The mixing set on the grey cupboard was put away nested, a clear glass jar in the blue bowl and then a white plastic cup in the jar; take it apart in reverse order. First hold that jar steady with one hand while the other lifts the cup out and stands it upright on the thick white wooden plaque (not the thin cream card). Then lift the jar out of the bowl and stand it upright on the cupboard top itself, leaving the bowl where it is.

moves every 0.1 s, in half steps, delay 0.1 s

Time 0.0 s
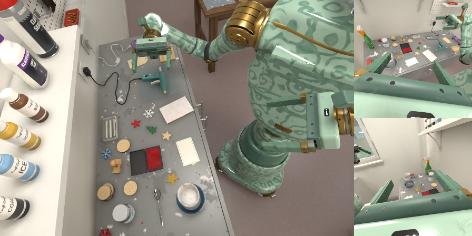C560 R461622372500508400400497500110e520660426 L539607306417550524532507594110e622613241

hold
R503504491501498501500 L497506497
R505508477506494503500 L493516493500498500500
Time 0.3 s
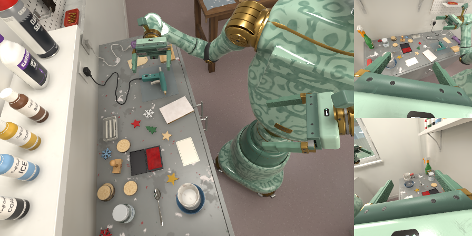C560 R461622372500508400400497500110e520660426 L539607306417550524532507594110e622613241

R511518452511490503500 L484534485501496499500
R516530426517484506500 L474552475501494499500
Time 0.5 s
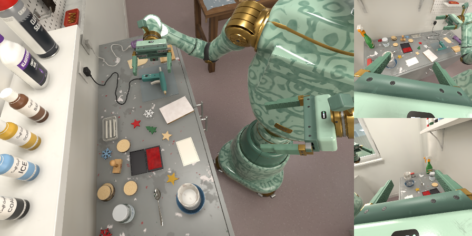C560 R462623369502510401400496497110e520659426 L538609305417550523531507595110e622615241

R522538406520480508500 L466570466501492499500
R523540399523478508500 L463578464501492499500
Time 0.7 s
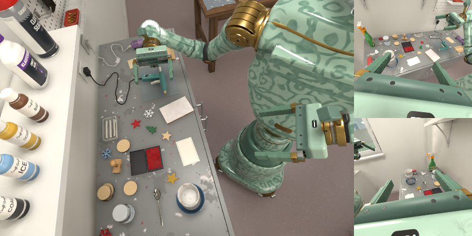C560 R463627360509517402401495490110e518659426 L535615303417551522529506595110e623620242

R523540399524478510500e450488485 L463580464501490499500e517572528
R525540401524478510500e443486478 L462580462501490499500
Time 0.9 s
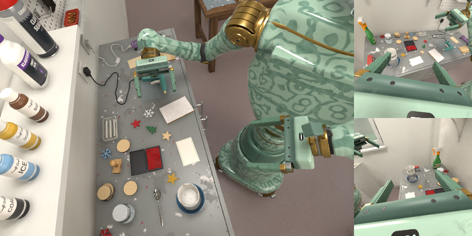C560 R465630352514523404402493484110e514658425 L532622300417551521527506596110e625626245

R523540399524478510500e436482474 L460582464503490500500
R523540399524478510500e430478468 L460582464503490500500
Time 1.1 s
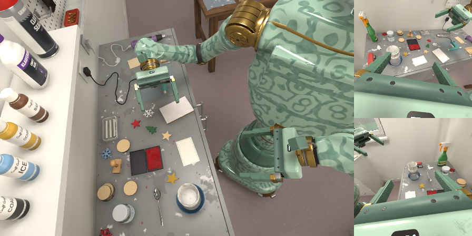C560 R469635339523534409404491473110e508657423 L527632295416551517523505597110e626634248

R522540401523478508500e428474460 L463580464501492499500
R522540401523478508500e426472450 L463580464501492499500
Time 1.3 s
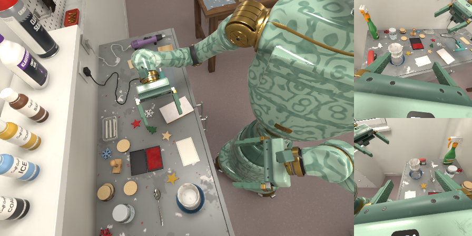C560 R471640328529543414407491464110e501655420 L523641291416551515520504598110e628639251

R520540402524478510500e427468437 L462580462501490499500
R520540402524478510500e430468423 L462580462501490499500
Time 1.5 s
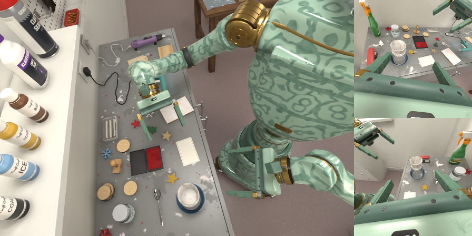C560 R473644318534550421411492456110e494652414 L519649288416552513517503598110e628643253

R520540402524478510500e437470410 L463580464503490500500
R522540401523478508500e447474397 L462580462504490499500
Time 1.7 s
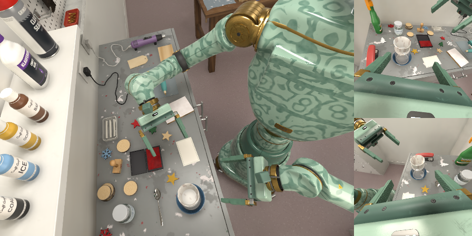C560 R475649308539558429415493448110e486648407 L515658284416552511514502599110e628646256

R520538402523478508500e458474389 L462576465504492499500
R519536407523478508500e471474384 L466572466501492499500
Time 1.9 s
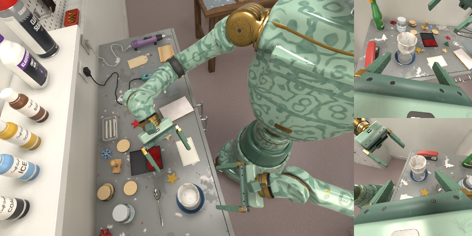C560 R477653298543565437420496441110e481646396 L510666280416553509511501599110e627649259

R515528422518482510500 L473558473500492500500
R512518445513488507500 L481536482e486502506
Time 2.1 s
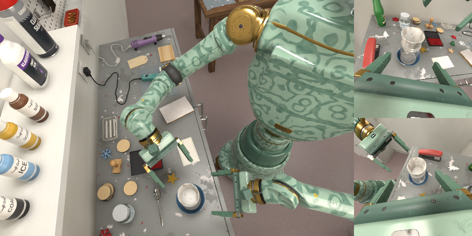C560 R479657288546571446425499434110e477643384 L507674277416553507508500600110e625651261

R507510470507494504500 L489516492e490494496
L496504496500498500500
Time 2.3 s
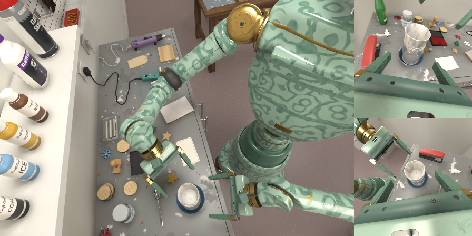C560 R480659283546574451427500431110e476641376 L505677275415553506507500600110e623651262

L500500500
hold
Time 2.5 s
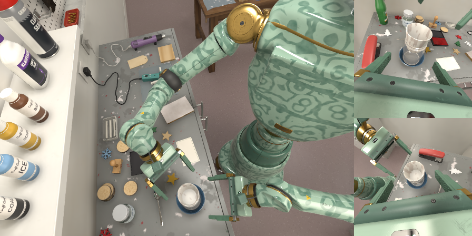C560 R480660283546575452428500431110e476640374 L505678275415553505507500600110e623651262

hold
R501498499
L497500500
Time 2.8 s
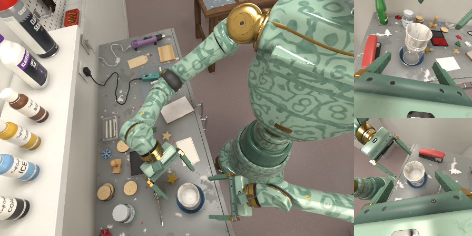C560 R480660283546575452427500431110e476641374 L505678275415553505506500600110e623651262

L487506502
R501500501500500500476 L473514504500500500492e473488499
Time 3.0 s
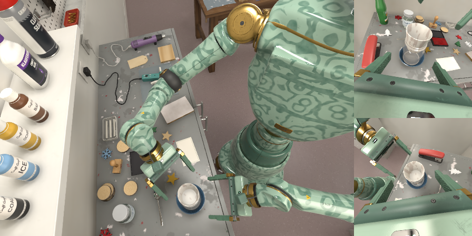C560 R480659283546575452427500431110e476641374 L505678275415553505506500600110e623651262

L451528507e449478498
R501502499 L434540508e429470503
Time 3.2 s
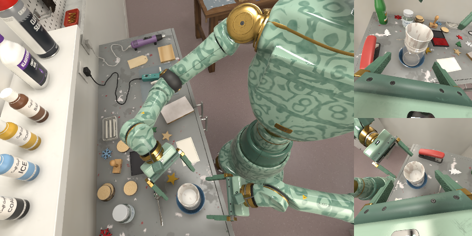C560 R480659283546575452427500431108e476641374 L502679275415553505506500600105e620650262

R506514491 L431542508e424468509
R513528482 L438536506e428466513
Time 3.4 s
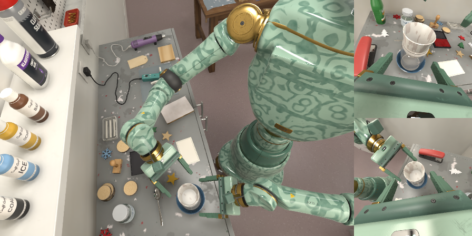C560 R480660283546575452427500431086e476641374 L495683276415553505506500600102e613647262

R524546470 L455526503e445474513
R529554464 L472516500500500500486e465482510
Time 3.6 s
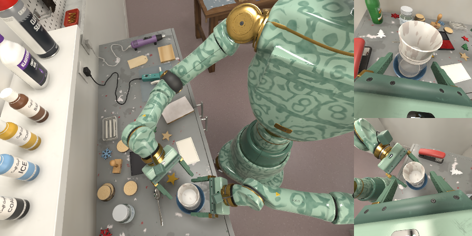C560 R481662282546575452427500431086e477642373 L490687276415553505506500600102e605644263

R527546470 L489508500e483492506
R520530480 L496502501500500500484
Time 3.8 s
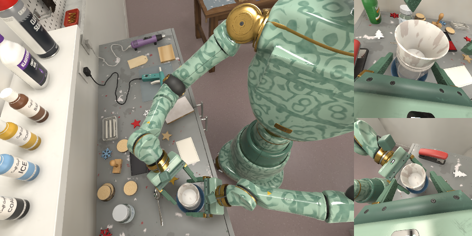C560 R484668277546575452428500431086e480645370 L485690276415553505506500600088e601642265

R511514491
R506506497
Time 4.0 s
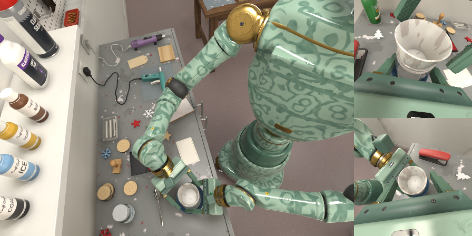C560 R487672275546575452428500431086e482646368 L485690276416553505506500600079e600641265

hold
L501498501500500500493
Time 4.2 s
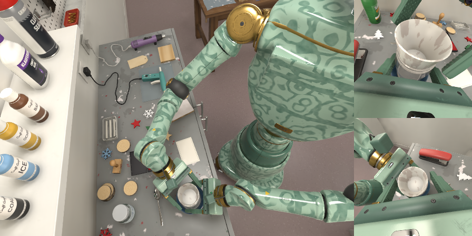C560 R487673274546575452427500431086e482646368 L485690276416553505506500600079e600641265

R500498500499500499481 L501498501500500500504
hold
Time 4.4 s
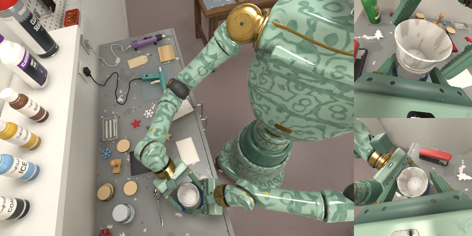C560 R487673274546575452427500431086e482647368 L485690276416553505506500600079e600641265

hold
hold
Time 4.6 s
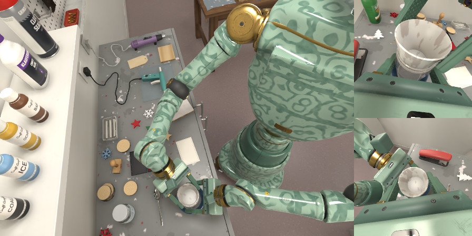C560 R487673274546574452428500431070e482647368 L485690276416553505506500600079e600641265

hold
hold
R501482501
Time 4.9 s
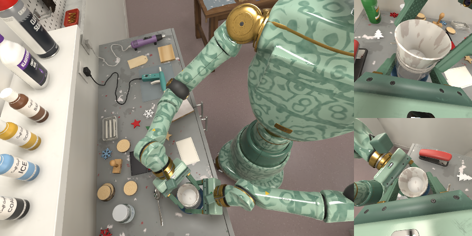C560 R487673274546574452428500431069e482647368 L485690276416553505506500600079e600641265

R501462501
R500440503
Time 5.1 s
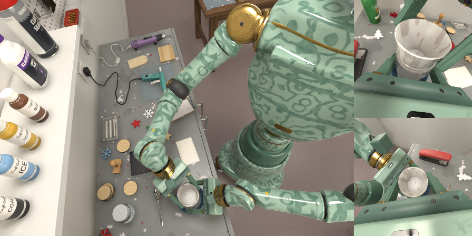C560 R487672274546574452427500431069e482646368 L485690277416553505506500600079e600641265

R500430511501502501500
R497440537501510501500
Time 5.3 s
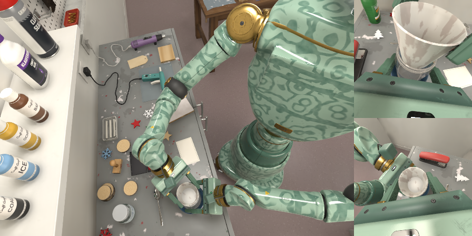C560 R487666274546574451427500431069e480644368 L485690277416553505506500600079e600641265

R493462567500520500500e495510568
R488486595499530499500e506526602
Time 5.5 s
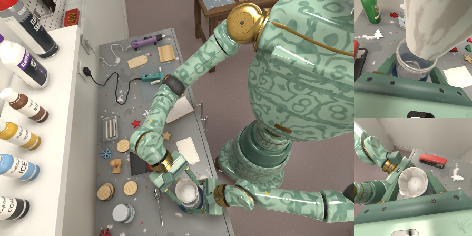C560 R487660276545575451426500432069e478642370 L485690277416553505506500600079e600641265

R487502608499534499500e516526623
R487518613501534499500e528522631
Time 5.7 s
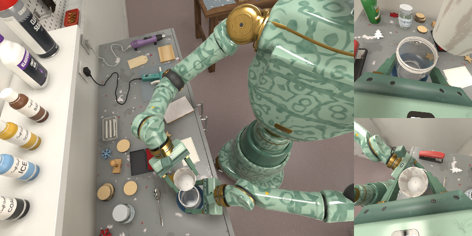C560 R485657286539574446419500442069e478645381 L485690277416553505506500600079e600641265

R485526612501534499500
R487532610501536499500
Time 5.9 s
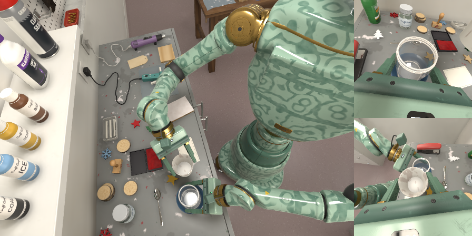C560 R484658298532574441412500452069e481647394 L485690277416553505506500600079e600641265

R487534610500536500500e570514623
R485534612500536500500e587514611
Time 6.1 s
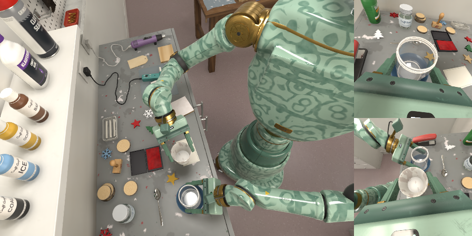C560 R483661309524574437407500464069e486648408 L485690277416553505506500600079e600641265

R484534610501536499500e600512601
R484534610501536499500e611508590
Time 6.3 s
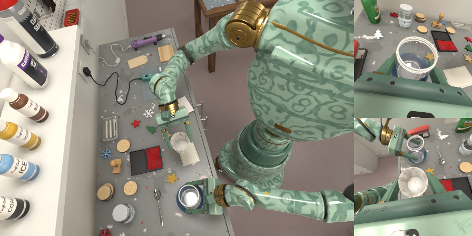C560 R481664320516574434403500476069e495650420 L485690277416553505506500600079e600641265

R484536613503536500500e619506578
R482536615503536500500
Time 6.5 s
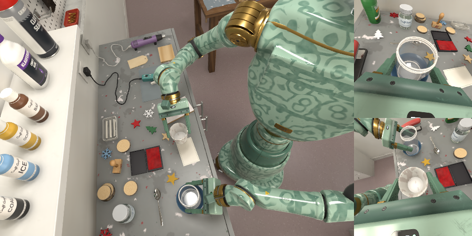C560 R480668332508574433401500488069e507651429 L485690277416553505506500600079e600641265

R482536615503536500500
R482536615501536501500
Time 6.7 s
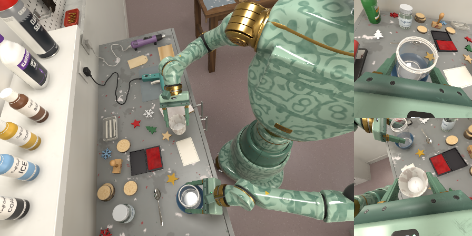C560 R478671343500574433400500501069e519651436 L485690277416553505506500600079e600641265

R484536616500536500500
R485536615500534500500
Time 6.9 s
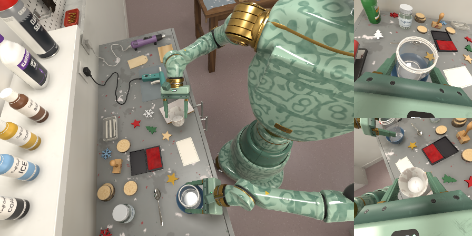C560 R476674355491574433401500513069e532650441 L485690277416553505506500600079e600641265

R485540609501532499500e595490504
R488552584503526500500e572500490
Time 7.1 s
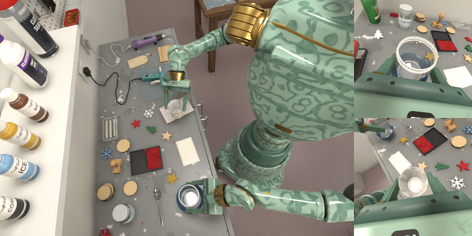C560 R475678367483574435403500525069e543649443 L485690277416553505506500600079e600641265

R492560554503518500500e551508483
R496554527500510500500
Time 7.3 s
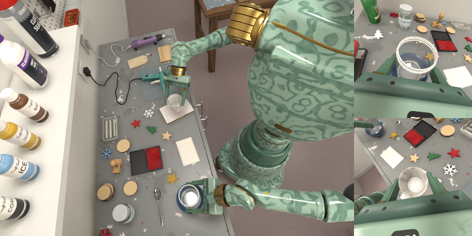C560 R474681375478574436405500533069e551649442 L485690277416553505506500600079e600641265

R499540510
R501522501
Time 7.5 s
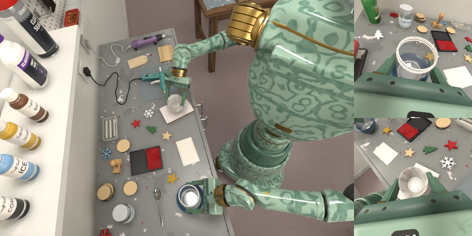C560 R473688379475574438407500538069e554650440 L485690277416553505506500600079e600641265

hold
hold
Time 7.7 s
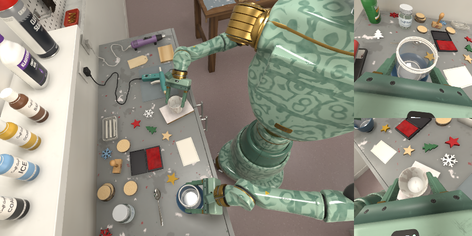C560 R473691379475574438408500538069e555650439 L485690277416553505506500600079e600641265

hold
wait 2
R501504501
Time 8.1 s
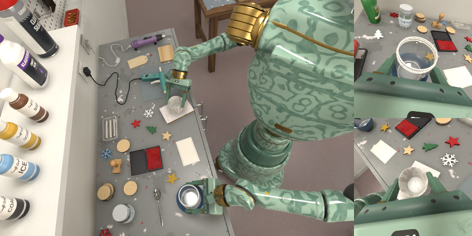C560 R473691379475574438408500538069e555650439 L485690277416553505506500600079e600641265

R501508501
R500510500
